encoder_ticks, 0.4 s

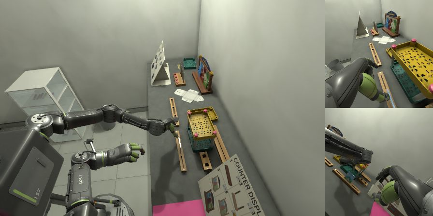R joints 101 10 -103 122 25 -90 106, 455 86 287, 52 14 -84, 81 22 54, 39, tips 15 20 124, 23 74 125, 7 74 125, -10 40 66, -21 39 59. L joints 65 30 -65 71 21 -94 132, 660 314 141, 48 -1 -88, -1 -100 1, 58, tips 15 3 124, 15 -97 125, 6 -43 74, -10 -40 66, -21 -39 59. Torso joints 454. Base. Camera 587 -298 925, 1 72 -69, 99 -9 -8
3201,2156,880,3437,2332,1024,3253,39,15,20,124,23,74,125,7,74,125,-10,40,66,-21,39,59,2786,2393,1308,2855,2283,983,3547,58,15,3,124,15,-97,125,6,-43,74,-10,-40,66,-21,-39,59,454,0,0,2048

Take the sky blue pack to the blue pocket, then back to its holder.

3200,2154,879,3437,2330,1023,3254,39,15,20,124,23,74,125,7,74,125,-10,40,65,-21,39,59,2797,2292,1288,2784,2253,972,3578,58,15,3,124,15,-97,125,6,-43,73,-10,-40,66,-22,-39,59,455,0,0,2048
